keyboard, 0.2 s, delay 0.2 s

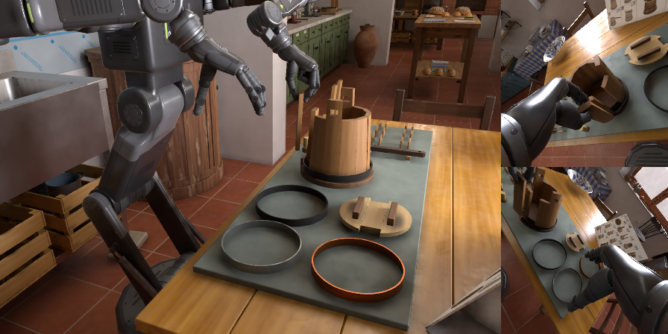R -49 224 779, 0 100 1, 100 0 9, 96, tips 15 -12 123, 21 106 124, 4 106 125, -13 107 122, -28 104 102. L 131 288 1107, -2 100 1, -99 -2 16, 9, tips 15 -34 124, 23 -58 126, 6 -58 125, -10 -42 56, -22 -41 51. Base. Camera 1315, -1 41 91, 100 2 0

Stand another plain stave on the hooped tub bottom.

L> d11 f10 s5 x9
